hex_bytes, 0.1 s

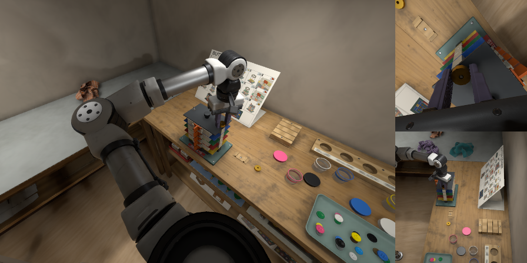R 94 407 421, 0 100 0, -95 0 -31, 26. Base. Head 10 47. Camera 594, 0 73 68, 100 0 0

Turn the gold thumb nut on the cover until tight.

8008008007FF800A0BD9A800800800800800
